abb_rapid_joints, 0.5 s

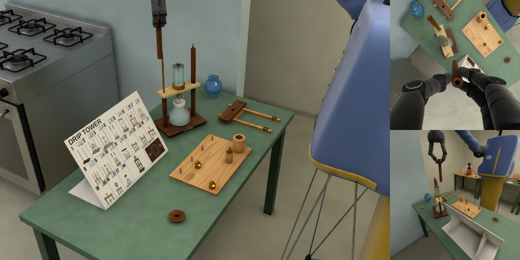R joints 128 20 -128 82 -73 39 16, 875 -159 553, -1 0 -100, -64 77 1, 8, tips 0 -15 176, 15 15 178, -15 15 178. Torso joints 747. Base. Camera 11 1191 1136, 38 -73 -57, -89 -46 0
MoveAbsJ [128.4,19.9,-127.7,81.9,-73.5,38.8,15.8], vmax, fine, tool0;
g_MoveTo 7.8;
Set_thumb [0.0,-15.4,175.9];
Set_index [15.2,14.8,178.0];
Set_middle [-15.2,15.0,177.6];
Set_torso [747.0];
Set_base [0.0,0.0,0.0];

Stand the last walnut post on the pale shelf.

MoveAbsJ [129.3,18.5,-131.6,76.3,-73.8,41.9,9.9], vmax, fine, tool0;
g_MoveTo 0.0;
Set_thumb [0.0,-5.2,171.8];
Set_index [15.2,5.7,173.9];
Set_middle [-15.2,8.8,175.4];
Set_base [0.0,0.1,0.0];
